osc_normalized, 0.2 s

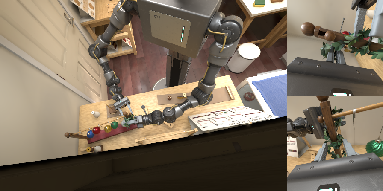R 583 -65 204, 50 86 -9, 87 -50 0, 50. L 642 -32 256, 64 -77 0, 0 0 -100, 7. Base. Camera 655 253 1104, -25 -30 -92, -51 85 -14

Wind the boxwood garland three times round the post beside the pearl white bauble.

[-0.059, -0.154, 0.077, 0.008, 0.008, -0.019, 0.09, 0.000, 0.000, 0.000, 0.000, 0.000, 0.000, 0.89, 0.000, 0.000, 0.000]
